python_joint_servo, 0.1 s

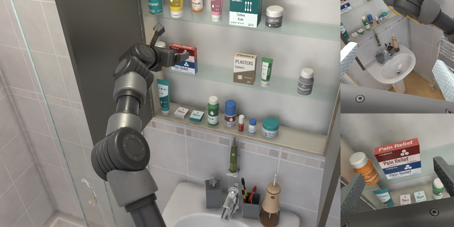R joints 134 -11 128 53 10 34 46, 759 -480 1624, 62 -67 -40, -74 -68 -1, 100. L joints 121 41 -42 103 -65 38 -83, 372 104 1699, 11 -94 -34, -93 2 -36, 110. Torso joints 915. Camera -268 -136 2240, 75 -24 -62, -35 -93 -7
right.servo_j([2.340, -0.190, 2.236, 0.925, 0.169, 0.597, 0.811])
right.gripper.move(0.100)
left.servo_j([2.114, 0.707, -0.741, 1.789, -1.140, 0.658, -1.453])
left.gripper.move(0.110)
torso.move(0.915)

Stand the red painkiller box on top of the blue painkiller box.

right.servo_j([2.365, -0.204, 2.245, 0.932, 0.186, 0.645, 0.813])
left.servo_j([2.115, 0.704, -0.744, 1.787, -1.140, 0.656, -1.455])
